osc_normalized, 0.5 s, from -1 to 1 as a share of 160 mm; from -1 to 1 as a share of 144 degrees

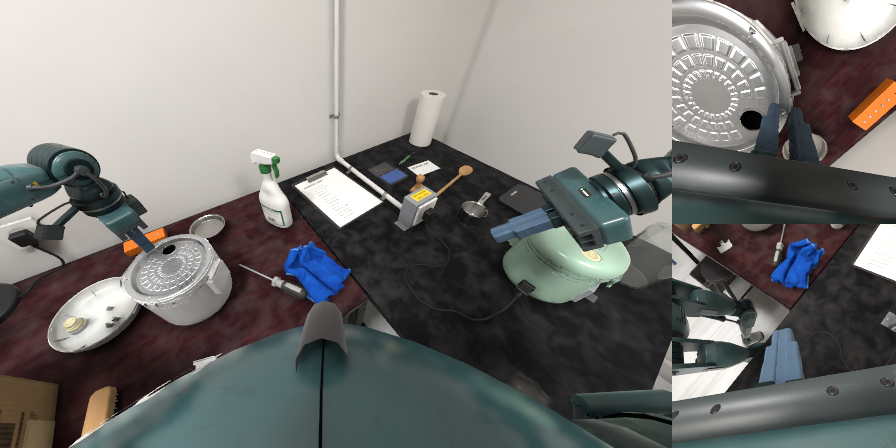R 336 -287 296, 11 70 -71, 99 -17 -1, 0. L 442 422 168, 0 1 -100, 60 80 1, 12. Base. Head -2 47. Camera 109 -3 579, 68 -3 -74, -4 -100 0

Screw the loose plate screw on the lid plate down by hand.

[0.000, 0.000, 0.000, 0.000, 0.000, 0.000, 0.94, 0.003, -0.004, -0.030, 0.003, -0.003, 0.008, 0.79, 0.000, 0.000, 0.000, 0.000, 0.000]
